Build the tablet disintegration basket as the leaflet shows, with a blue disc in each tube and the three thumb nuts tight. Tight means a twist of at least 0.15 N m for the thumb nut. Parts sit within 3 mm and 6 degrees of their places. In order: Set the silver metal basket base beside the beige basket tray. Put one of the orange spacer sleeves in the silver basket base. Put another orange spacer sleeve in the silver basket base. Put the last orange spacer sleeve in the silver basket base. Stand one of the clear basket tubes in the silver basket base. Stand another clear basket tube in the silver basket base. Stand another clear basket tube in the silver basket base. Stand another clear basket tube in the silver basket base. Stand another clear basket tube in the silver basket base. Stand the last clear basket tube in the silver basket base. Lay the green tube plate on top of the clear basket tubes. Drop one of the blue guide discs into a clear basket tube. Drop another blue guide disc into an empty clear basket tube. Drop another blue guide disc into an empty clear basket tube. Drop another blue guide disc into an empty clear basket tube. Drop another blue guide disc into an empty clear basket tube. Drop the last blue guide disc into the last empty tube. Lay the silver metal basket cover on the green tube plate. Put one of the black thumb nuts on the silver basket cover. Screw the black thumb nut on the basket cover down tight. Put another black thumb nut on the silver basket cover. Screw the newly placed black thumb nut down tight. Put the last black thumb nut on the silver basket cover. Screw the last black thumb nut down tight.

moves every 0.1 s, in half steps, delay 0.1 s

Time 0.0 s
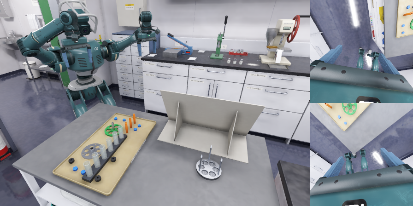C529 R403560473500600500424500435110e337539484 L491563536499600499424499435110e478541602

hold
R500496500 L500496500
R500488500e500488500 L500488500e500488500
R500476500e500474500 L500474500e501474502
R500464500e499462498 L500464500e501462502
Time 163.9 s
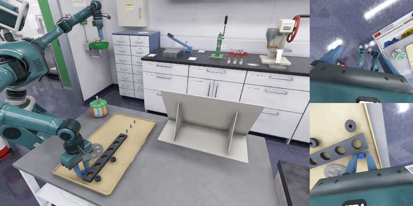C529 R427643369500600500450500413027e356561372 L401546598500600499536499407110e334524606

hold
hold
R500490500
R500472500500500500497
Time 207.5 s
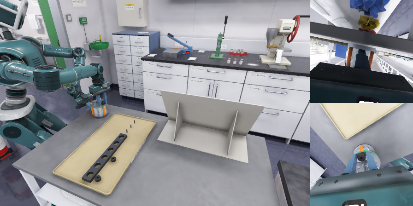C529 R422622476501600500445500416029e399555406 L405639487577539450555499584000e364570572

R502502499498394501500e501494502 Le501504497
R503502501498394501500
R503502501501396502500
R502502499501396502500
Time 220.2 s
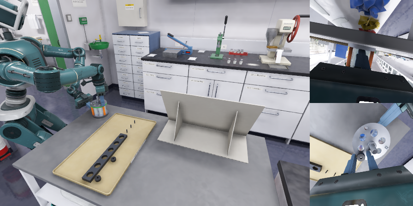C529 R422623476500600500467500594031e399556406 L405639487577539450555499584000e363570572

R503470496
R509452482500492500500
R515442463500482500500
R523456435500468500500
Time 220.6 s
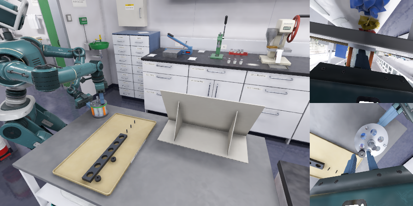C529 R423615474500600500463500593031e396553402 L405639487577539450555499584000e364570572

R531478412500458500500e458494445
R534492400498450501500e455496447
R534496400498444501500
R534500400500440500500
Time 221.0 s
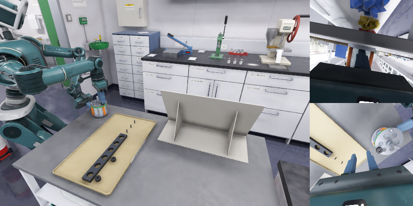C529 R428610458500600500439500580031e389552394 L405639487577539450555499584000e363570572

R536502399500436500500
R534506400498432501500
R535506401498432501500
R535508401500432500500
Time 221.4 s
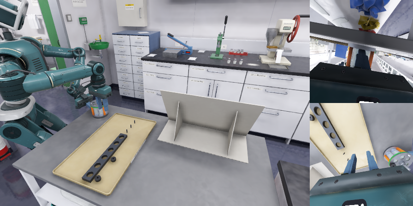C529 R436610434500600500408500538031e379554384 L405639487577539450555499584000e363570572

R533510402500430500500
R533514402500430500500
R535516401499432498500
R535520401499434498500
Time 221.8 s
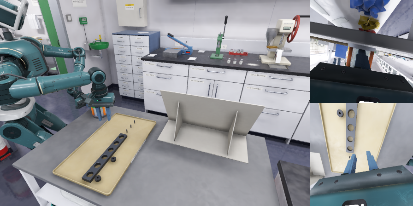C529 R443612413500600500401500489031e375556381 L405639487577539450555499584000e363570572

R533524402498438501500
R532532405498442501500
R531542412499446498500
R525560434499452498500e521504514 Le500506496
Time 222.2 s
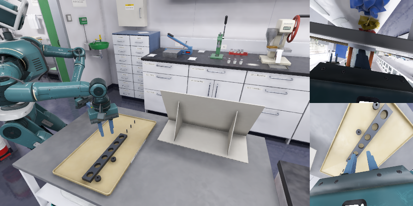C529 R450617392500600500415500447031e376557382 L405639487577539450555499584000e363570572

R518574455498462501500
R511564478498474501500
R504548494498486501500
R501526502
